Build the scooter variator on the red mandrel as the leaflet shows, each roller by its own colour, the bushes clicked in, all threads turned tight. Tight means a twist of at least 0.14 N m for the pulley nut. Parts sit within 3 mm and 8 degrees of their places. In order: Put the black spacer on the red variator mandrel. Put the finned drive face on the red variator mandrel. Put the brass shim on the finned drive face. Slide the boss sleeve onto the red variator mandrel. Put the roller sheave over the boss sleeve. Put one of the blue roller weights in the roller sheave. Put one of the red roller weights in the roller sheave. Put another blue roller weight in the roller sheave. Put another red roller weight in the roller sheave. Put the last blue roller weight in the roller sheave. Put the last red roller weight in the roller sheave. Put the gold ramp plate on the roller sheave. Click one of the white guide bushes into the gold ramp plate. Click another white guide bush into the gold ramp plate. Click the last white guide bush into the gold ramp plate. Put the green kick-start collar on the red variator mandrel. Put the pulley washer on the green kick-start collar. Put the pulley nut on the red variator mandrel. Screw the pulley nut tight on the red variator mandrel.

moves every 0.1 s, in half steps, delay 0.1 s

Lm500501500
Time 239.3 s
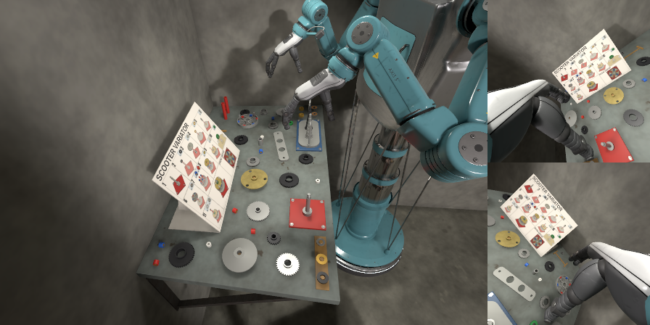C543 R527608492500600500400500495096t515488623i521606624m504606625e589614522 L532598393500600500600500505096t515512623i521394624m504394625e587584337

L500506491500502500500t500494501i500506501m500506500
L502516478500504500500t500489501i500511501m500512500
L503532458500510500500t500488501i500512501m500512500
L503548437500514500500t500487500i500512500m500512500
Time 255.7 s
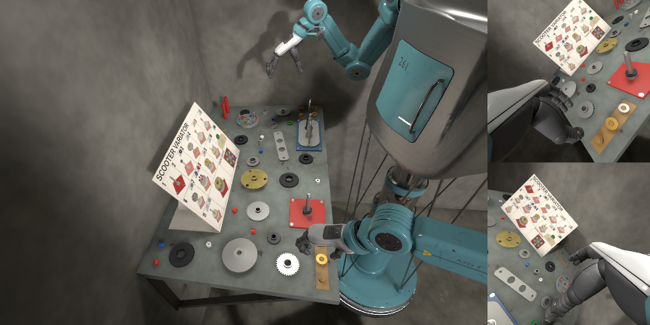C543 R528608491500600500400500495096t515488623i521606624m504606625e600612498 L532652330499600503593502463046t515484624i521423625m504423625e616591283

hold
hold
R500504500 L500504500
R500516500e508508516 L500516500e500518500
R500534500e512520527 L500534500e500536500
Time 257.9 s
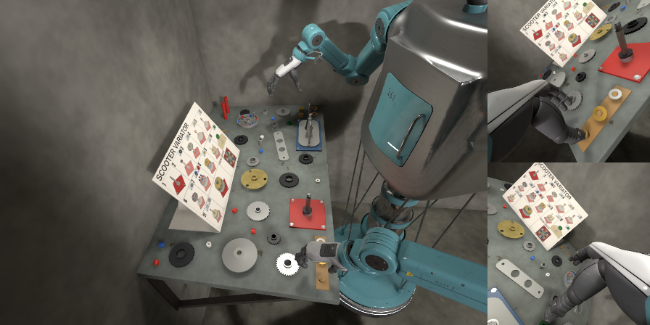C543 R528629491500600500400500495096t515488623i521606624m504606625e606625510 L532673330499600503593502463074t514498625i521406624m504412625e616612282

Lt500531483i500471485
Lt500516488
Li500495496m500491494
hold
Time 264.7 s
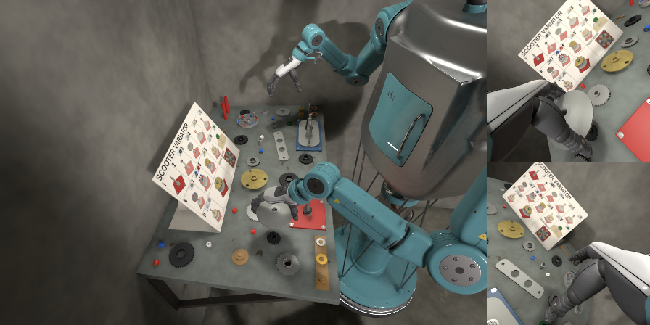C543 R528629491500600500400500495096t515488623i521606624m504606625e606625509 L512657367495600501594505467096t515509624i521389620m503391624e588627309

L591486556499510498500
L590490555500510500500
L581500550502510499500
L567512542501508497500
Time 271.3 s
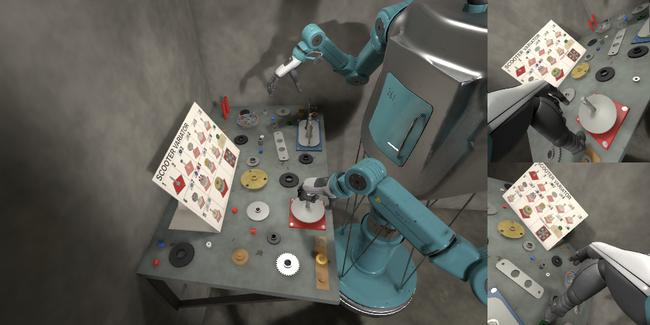C543 R528629491500600500400500495096t515488623i521606624m504606625e606625509 L536658366502600508586502449035t516488614i515418617m506456575e603623296

L502528418509518491500t500496493i500502493
L502528418509518491500i500500499
L501530420507516492500t500496499i500504499m500500499
L502540427507514492500t500498499i500502498
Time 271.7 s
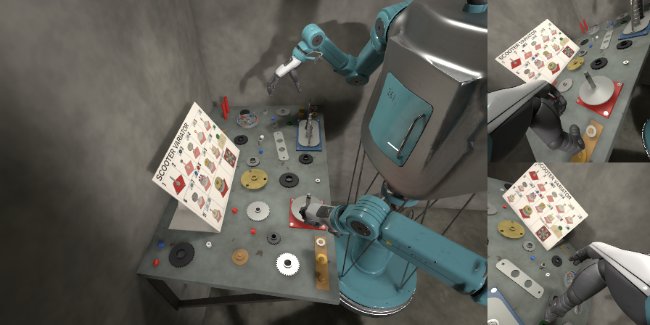C543 R528629491500600500400500495096t515488623i521606624m504606625e606625509 L537664349509599513579501438029t516483607i516422609m506456574e607612283

L501548438506512495500t500496499i500501500
L501552459504508495500t500501500i500501500
L502552478t500501500i500501500m500500501
L501542493
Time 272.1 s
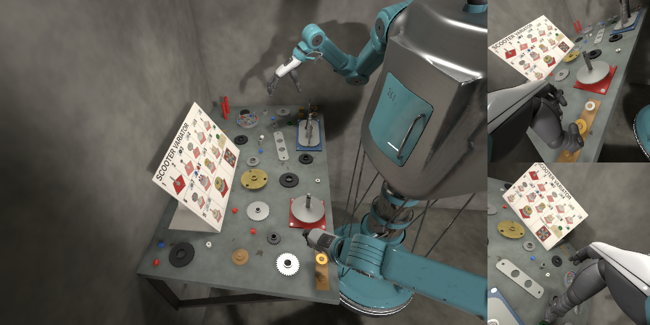C543 R528629491500600500400500495096t515488623i521606624m504606625e606625509 L537675340514598516575500434026t516481607i516424608m506456574e609610282

L501528497500502500500
L500512500
hold
hold
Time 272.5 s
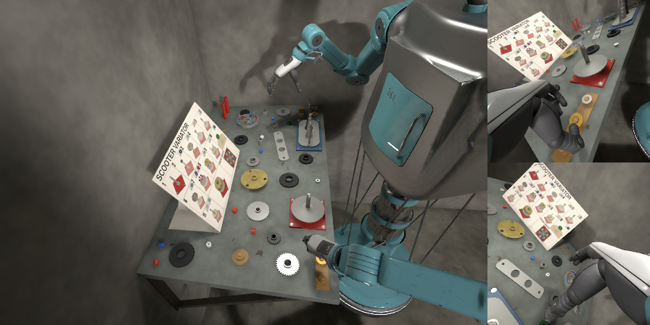C543 R528629491500600500400500495096t515488623i521606624m504606625e606625509 L537679339514598516574500433026t516482607i516425608m506456575e608612283

L500500500
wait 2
L500510500
L498520501
L498526501
L498526501
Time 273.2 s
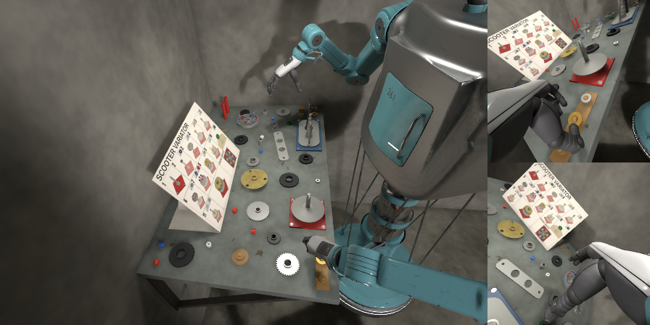C543 R528629491500600500400500495096t515488623i521606624m504606625e606625509 L537681339514598516574500433026t516482607i516425608m506456575e608613284

L500524500
L500520500
L502512499
L500504500
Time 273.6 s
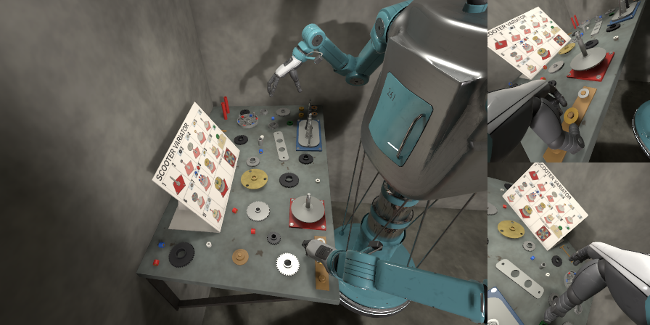C543 R528629491500600500400500495096t515488623i521606624m504606625e606625509 L537686339514598516574500433026t516482607i516425608m506456575e608615286

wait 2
Lt500497500i500503500
Lt501495500i501505500
Li501505500
Li501505500
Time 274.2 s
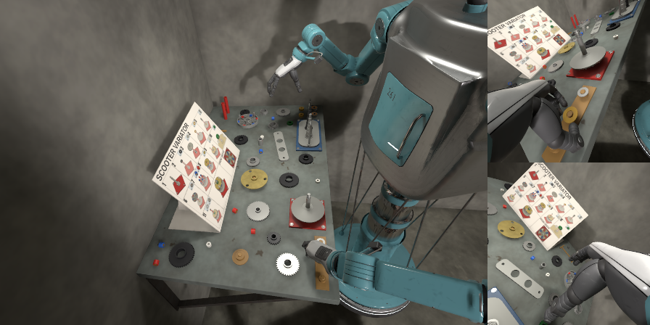C543 R528629491500600500400500495096t515488623i521606624m504606625e606625509 L537686339514598516574500433021t517479607i517428608m506456575e608615286

Li500505500
Lt500499500i500505500
Lt500497500i500505500
Lt500496500i500501500
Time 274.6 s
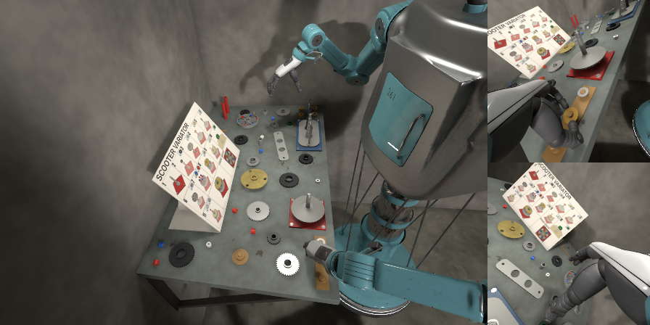C543 R528629491500600500400500495096t515488623i521606624m504606625e606625509 L537686339514598516574500433016t517476607i517434608m506456575e608615286

Lt500500499
Lt500498499i501503499m500500499
Lt500497498i501505498m500500497
hold
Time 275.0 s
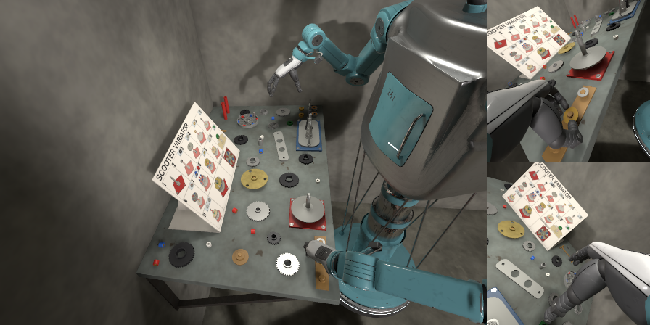C543 R528629491500600500400500495096t515488623i521606624m504606625e606625509 L537686339514598516574500433015t517475607i518434608m506456573e608615286

Lm500500497
Lm500500497
Lm500500497
hold
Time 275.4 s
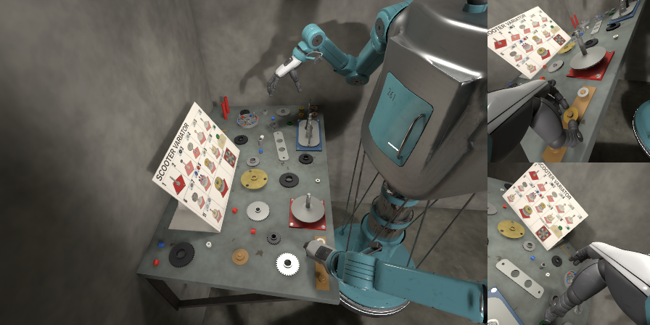C543 R528629491500600500400500495096t515488623i521606624m504606625e606625509 L537686339514598516574500433015t517475607i517433608m506456569e608615286

Lm500500497
L500500500
L500490500
L500476500m500500497
L500458500
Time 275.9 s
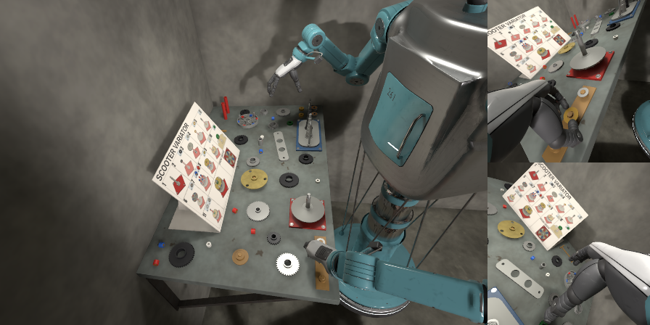C543 R528629491500600500400500495096t515488623i521606624m504606625e606625509 L537685339514598516574500433015t517475607i517433608m506456567e608614285

L499444503
L498426514500498500500m500499498
L497414529500494500500
L497422554500488500500
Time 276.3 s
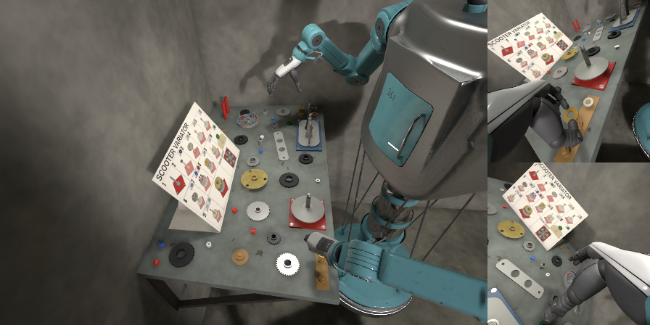C543 R528629491500600500400500495096t515488623i521606624m504606625e606625509 L537671341513598516575500434015t517475607i517433608m506456563e608609281

L494440575500484500500
L494460591502480499500
L491472599502480499500
L493476603500478500500
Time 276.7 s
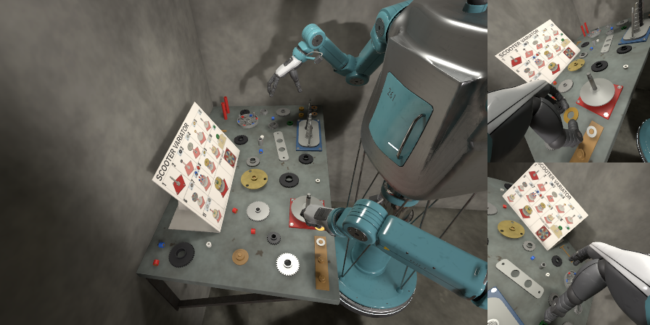C543 R528629491500600500400500495096t515488623i521606624m504606625e606625509 L536660357512598517583500444015t517475607i517433608m506455563e603617289

L492480601500478500500
L493492590500480500500
L494508575500484500500
L499520546
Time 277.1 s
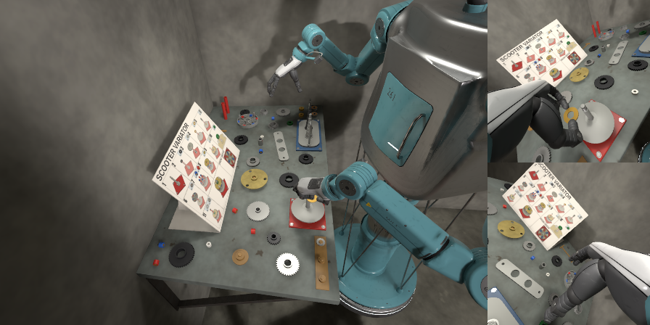C543 R528629491500600500400500495096t515488623i521606624m504606625e606625509 L534657378509598519590500456015t517475607i517433608m506455563e596627304

L500526518
L501518502
hold
hold
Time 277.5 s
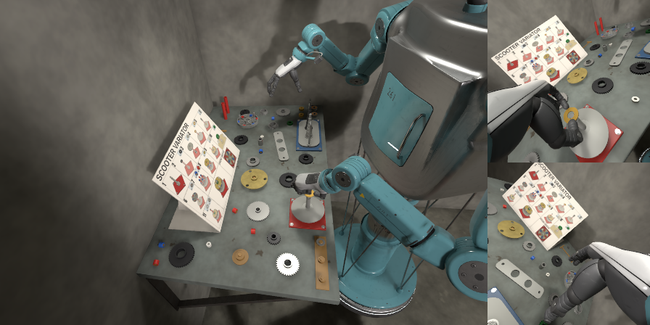C543 R528629491500600500400500495096t515488623i521606624m504606625e606625509 L534661382509598519591500459015t517475607i517433608m506455563e597629307

hold
hold
L500504500502498504500
L498508501501498506500
L498516501
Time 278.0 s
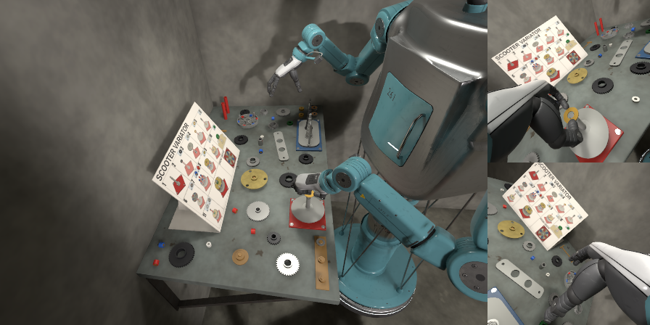C543 R528629491500600500400500495096t515488623i521606624m504606625e606625509 L534662382507598519591502459015t517475607i517433608m506455563e598629307

L500522500
L500524500
L500522500
L500512500
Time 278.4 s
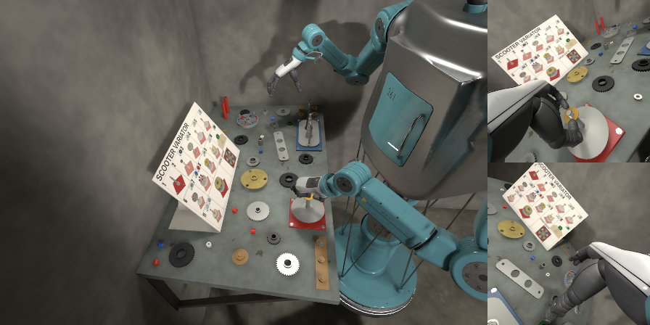C543 R528629491500600500400500495096t515488623i521606624m504606625e606625509 L533666382506598519591503459015t517475607i517433608m506455563e600630307

hold
hold
hold
L500514500
L500528500
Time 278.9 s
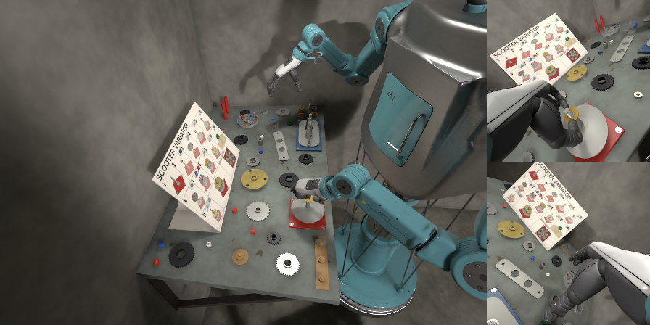C543 R528629491500600500400500495096t515488623i521606624m504606625e606625509 L533667382506598519591503459015t517475607i517433608m506455563e600630307

L500538500
L500542500
L500540500
L500530500
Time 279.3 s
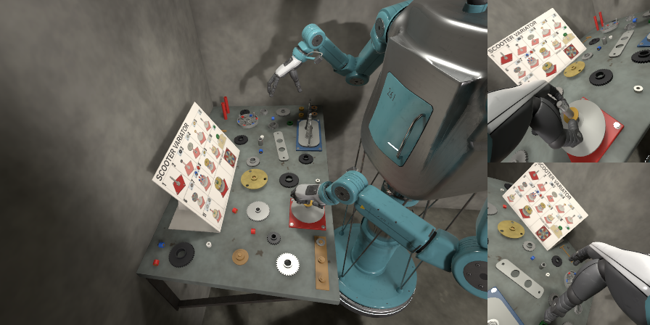C543 R528629491500600500400500495096t515488623i521606624m504606625e606625509 L534675382506598519591503459015t518475607i517433608m506455563e602632308

L500516500
hold
hold
Lt499498499i501504498
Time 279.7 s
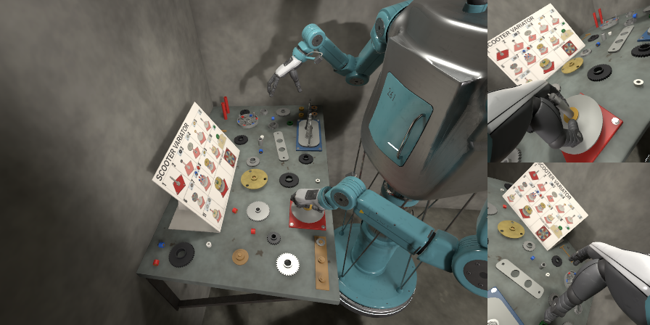C543 R528629491500600500400500495096t515488623i521606624m504606625e606625509 L534678382506598519591503459015t517475607i517433608m506455563e603632309

L500502500t500499500i500502500
Lt500501500i500499500
L500500500t500502500
L500498500t500503500i500497500
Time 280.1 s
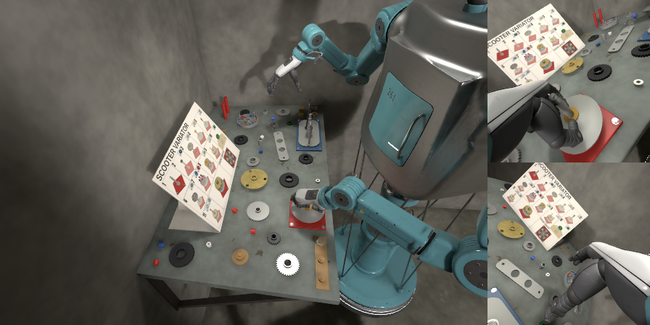C543 R528629491500600500400500495096t515488623i521606624m504606625e606625509 L534678382506598519591503459016t517475606i517433608m506455563e603632309

L500494500t500503500i500497500
L500484500t499505500i499493500m500501503
L500472500t499505500i499494499m500500506
L500452500t499503500m500500506
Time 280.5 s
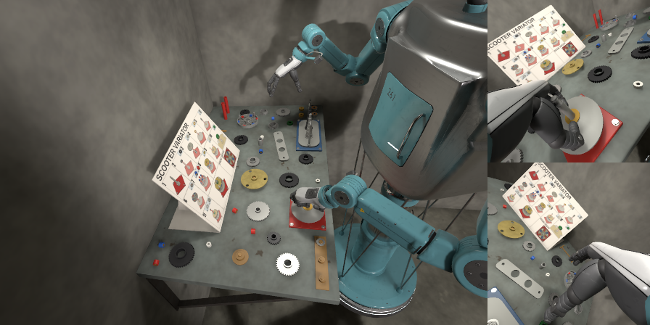C543 R528629491500600500400500495096t515488623i521606624m504606625e606625509 L534675382506598519591503459024t517481607i517426608m506456566e602632308

L500434500m500500506
L500428500m500501505
L500432500m500501504
L500446500m500500503
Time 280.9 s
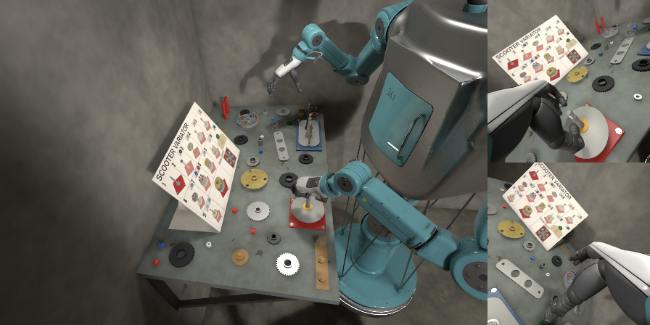C543 R528629491500600500400500495096t515488623i521606624m504606625e606625509 L534661382506598519591503459026t516482607i516425607m506457573e598630307

L500464500
L500482500
hold
hold
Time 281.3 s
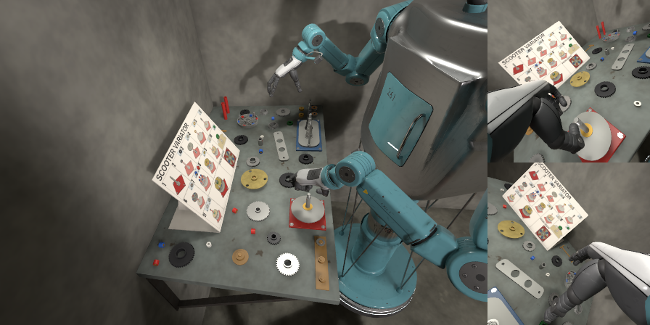C543 R528629491500600500400500495096t515488623i521606624m504606625e606625509 L534656381506598519591503459026t516482607i516425607m506456574e597629307

hold
R495506498500498500500t500505501i500495501m500494500 L497482499
R486512496500496500500t500511501i500489501m500489500 L494462497
R477520491500494500500t500511501i500488501m500488500 L482438487496500502500
R469528489501494502500t500512500i500488500m500488500 L469428476492500502500
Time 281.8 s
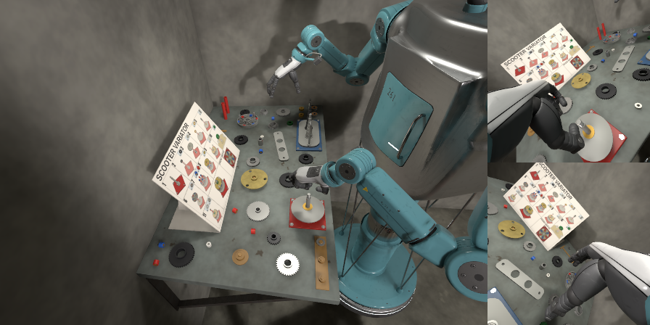C543 R526631491500600500400500493087t515496624i521597626m504598625e605625509 L533651381506598519591503459026t516482607i516425607m506456574e593627306

R459538487499490503500t500512500i500489500m500488500 L449434459486500503500
R454544486499488503500t500512500i500489500m500488500 L430448444482500505500
R450546483499488503500t500512500i500489500m500488500 L425458440482500505500
R450546481499488503500t500511500i500489500m500488500 L430464444484500504500
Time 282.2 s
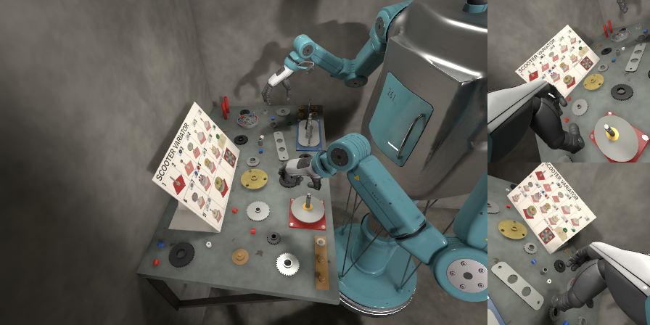C543 R517639488499600500401499486058t515510624i521583626m504583625e601627507 L521638371502600509591501459026t516482607i516425607m506456574e581619304

R450546481499488503500t500510500i500495500m500495500 L448474457487500505500
R450548483499488503500t500502500i500495500m500495500 L465482473490500503500
R453550484499488503500t500502500m500497500 L484490486
R456552485499488503500t500502499i500496499
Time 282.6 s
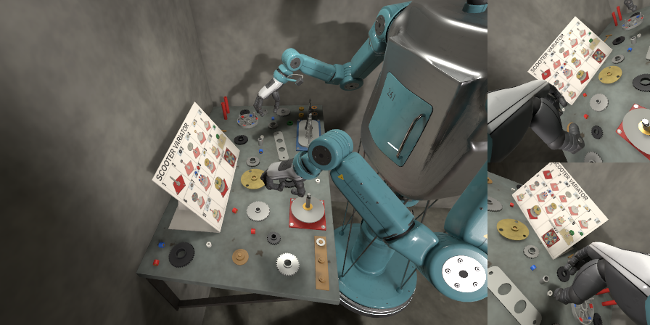C543 R506649484498600499403498477040t515519625i521574626m504574625e595628504 L511633363501600500591500459026t516482607i516425607m506456574e576615303

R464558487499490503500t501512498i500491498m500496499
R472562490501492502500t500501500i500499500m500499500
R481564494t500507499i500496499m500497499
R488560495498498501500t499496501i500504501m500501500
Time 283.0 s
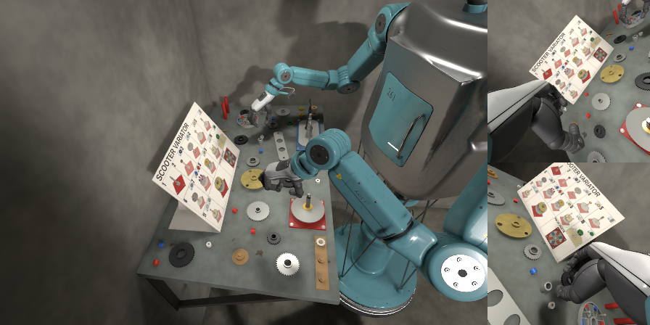C543 R499661482497600499405497470030t516525624i521569625m504571625e592630501 L511633363500600500591500459026t516482607i516425607m506456574e576615303

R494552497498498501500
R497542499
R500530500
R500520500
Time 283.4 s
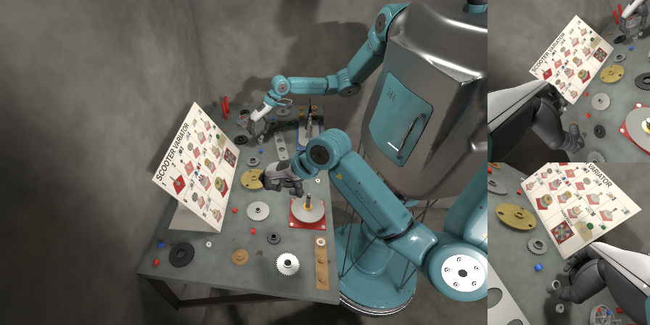C543 R498672481497600499405497469034t515522624i521572625m504572625e593631499 L511633363500600500591500459026t516482607i516425607m506456574e576615303

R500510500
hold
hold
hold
